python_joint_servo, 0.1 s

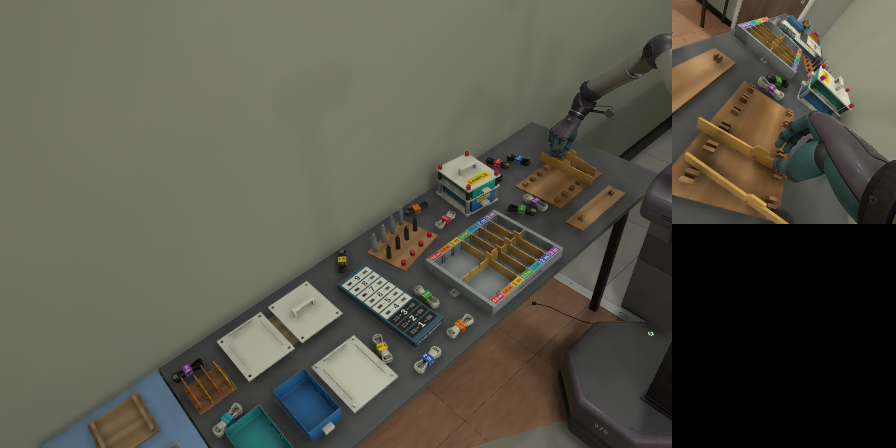R joints 36 77 11 59 27 68 -133, 563 -170 79, 0 7 -100, 8 99 7, 14, tips 15 33 125, 24 62 125, 6 61 125, -10 40 65, -22 39 59. Torso joints 827. Base. Camera -277 1386 1298, 63 -41 -66, -63 -77 -12
arm.servo_j([0.631, 1.337, 0.193, 1.029, 0.477, 1.181, -2.315])
arm.gripper.move(0.014)
arm.move_thumb(0.015, 0.033, 0.125)
arm.move_index(0.024, 0.062, 0.125)
arm.move_middle(0.006, 0.061, 0.125)
arm.move_ring(-0.010, 0.040, 0.065)
arm.move_little(-0.022, 0.039, 0.059)
torso.move(0.827)
base.move(0.000, 0.000, 0.000)

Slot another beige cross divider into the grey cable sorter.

arm.servo_j([0.621, 1.392, 0.176, 0.990, 0.493, 1.171, -2.337])
arm.move_index(0.023, 0.062, 0.125)
arm.move_middle(0.006, 0.061, 0.126)
arm.move_ring(-0.010, 0.040, 0.066)
arm.move_little(-0.021, 0.039, 0.059)
